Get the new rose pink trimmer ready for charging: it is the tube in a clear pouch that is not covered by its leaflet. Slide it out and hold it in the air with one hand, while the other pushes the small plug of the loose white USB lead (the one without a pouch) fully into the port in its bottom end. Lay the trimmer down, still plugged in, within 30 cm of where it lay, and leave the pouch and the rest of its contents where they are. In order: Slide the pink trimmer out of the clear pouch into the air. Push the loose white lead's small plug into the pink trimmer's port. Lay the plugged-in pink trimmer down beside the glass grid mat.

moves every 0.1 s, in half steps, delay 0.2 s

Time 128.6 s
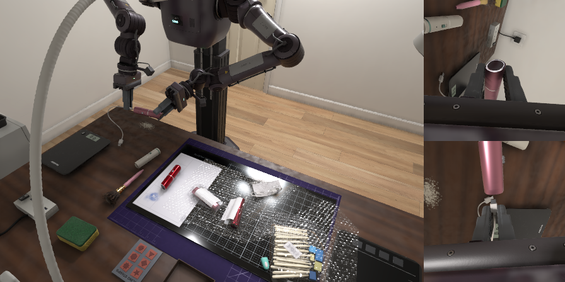C539 R425637464488597477474474407009e395538538 L451638455434533432494408461025e567586484

hold
hold
hold
hold
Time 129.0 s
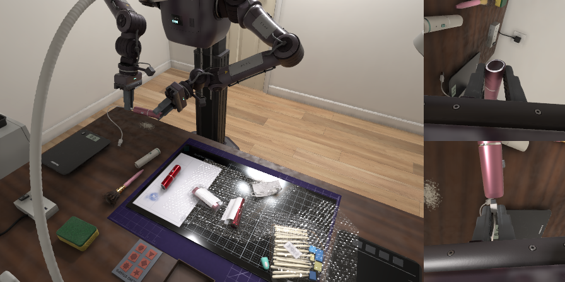C539 R425636464488596476474474407009e396538538 L451638455434533432494408461025e567586484

hold
hold
hold
hold
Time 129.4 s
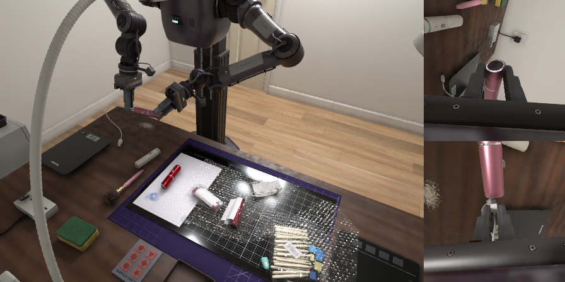C539 R425637464488596476474474407009e396538538 L451638455434533432494408461025e567586484

hold
hold
hold
hold
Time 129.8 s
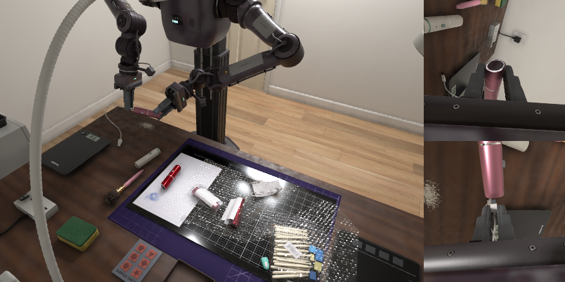C539 R425637464488596476474474407009e396538538 L451638455434533432494408461025e567586484

hold
hold
hold
hold
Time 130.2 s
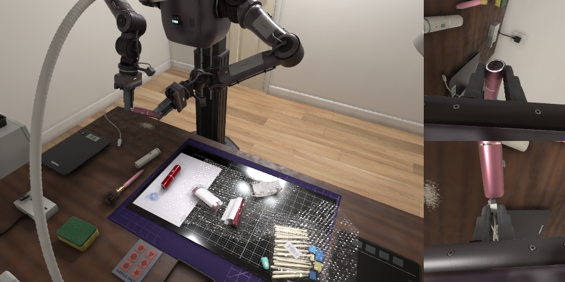C539 R425637464488596476474474407009e395538538 L451638455434533432494408461025e567586484

hold
hold
hold
hold
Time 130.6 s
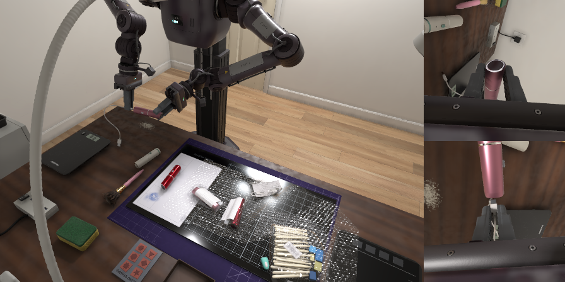C539 R425637464488596476474474407009e395538538 L451638455434533432494408461025e567586484

hold
hold
hold
hold
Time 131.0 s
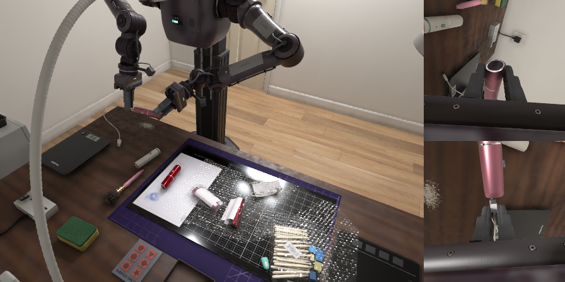C539 R425637464488596476474474407009e395538538 L451638455434533432494408461025e567586484

hold
hold
hold
hold
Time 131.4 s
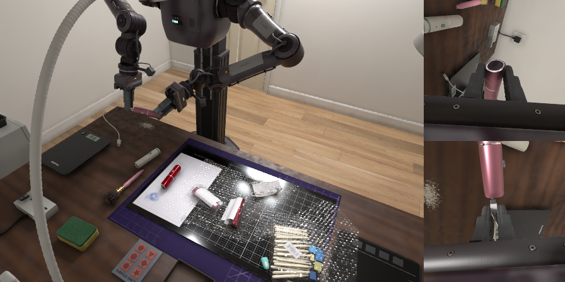C539 R425637464488596476474474407009e396538538 L451638455434533432494408461025e567586484

hold
hold
hold
hold
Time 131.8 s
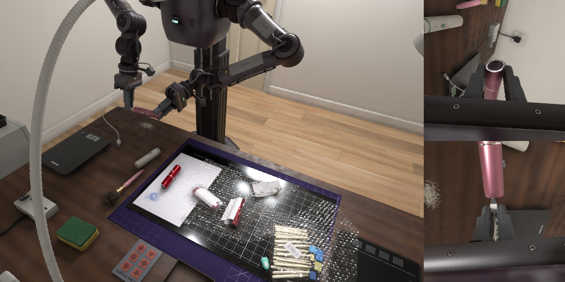C539 R425637464488596476474474407009e396538538 L451638455434533432494408461025e567586484

hold
hold
hold
hold
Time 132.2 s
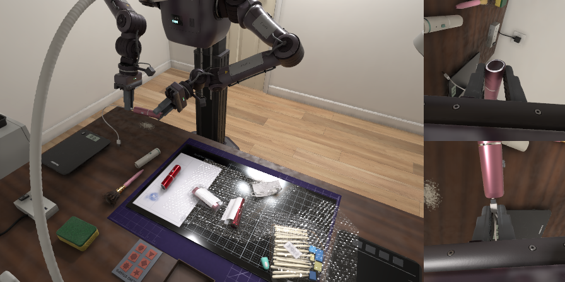C539 R425637464488596476474474407009e396538538 L451638455434533432494408461025e567586484

hold
hold
hold
hold
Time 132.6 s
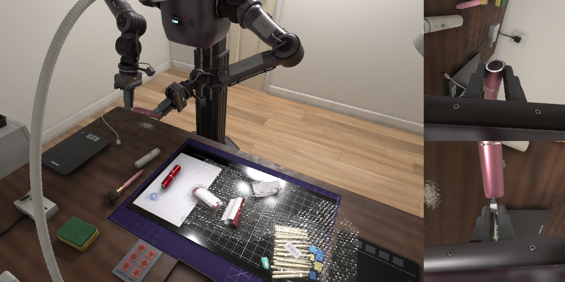C539 R425637464488596476474474407009e396538538 L451638455434533432494408461025e567586484

hold
hold
hold
hold
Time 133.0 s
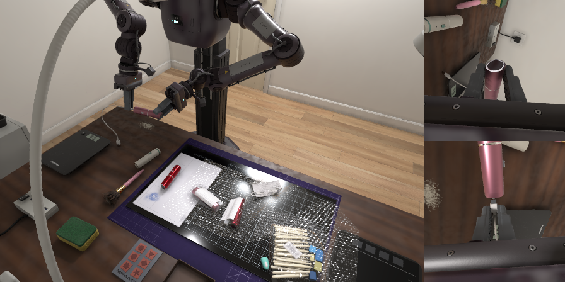C539 R425637464488596476474474407009e396538538 L451638455434533432494408461025e567586484

hold
hold
hold
hold
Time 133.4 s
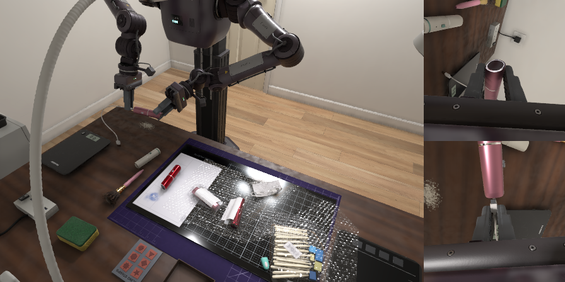C539 R425637464488596476474474407009e396538538 L451638455434533432494408461025e567586484

hold
hold
R499496502499500502500
R500494500498500504500
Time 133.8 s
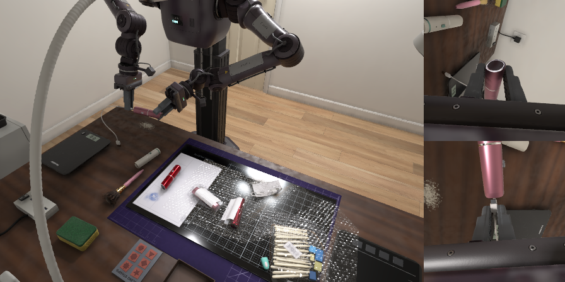C539 R425637464488596476474474407009e396538538 L451638455434533432494408461025e567586484

R503494499
R504498500
hold
hold
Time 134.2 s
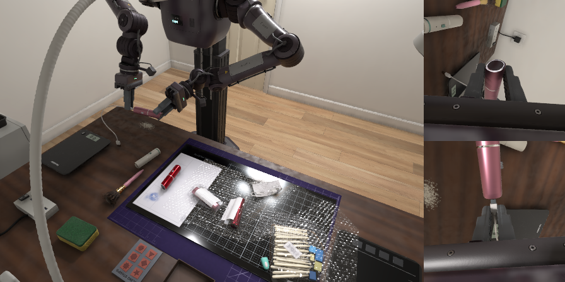C539 R425636464487596476474473407009e397538537 L451638455434533432494408461025e567586484

hold
R501498503
R503498504501500498500
R503498504
R503498504
R504498502
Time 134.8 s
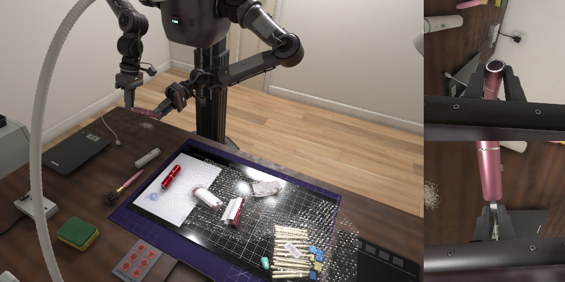C539 R426636464488596476474474407009e397538537 L451638455434533432494408461025e567586484

R504498502
R506498501
R506500501
hold
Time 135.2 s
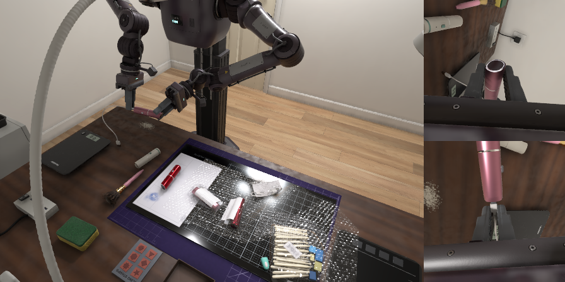C539 R426636463487596476474474407009e398538537 L451638455434533432494408461025e567586484

R504498502 L497498505500500500500
hold
L496498504
hold
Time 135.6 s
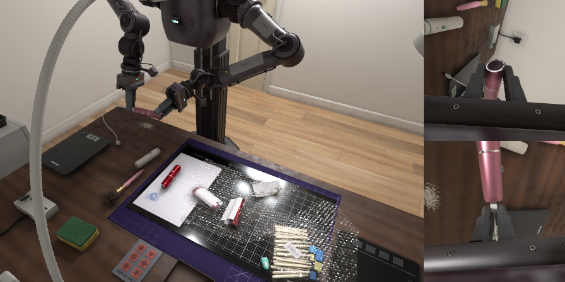C539 R427636463487596477474474407009e398538537 L452638455435533432494408461025e567586484

hold
R499496502
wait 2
R499498502
hold
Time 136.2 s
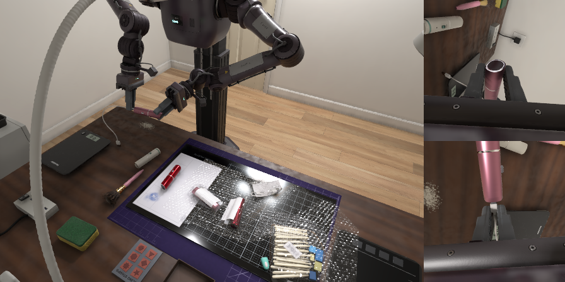C539 R426636463487596477474474407009e398538537 L451638455434533432495408461025e567586484

R497498501
hold
R500496500
R500496500
hold
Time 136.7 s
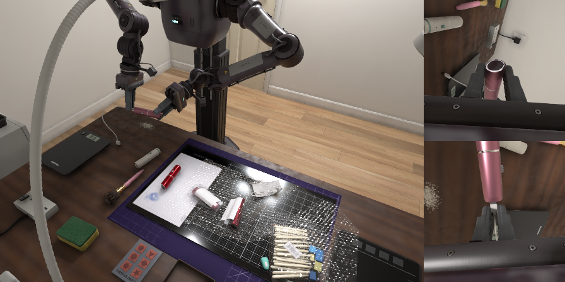C539 R426636463488596477474474407009e397538537 L451638455435533432495408461025e567586484

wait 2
R498498504
R497498505
R496498504
R495498506
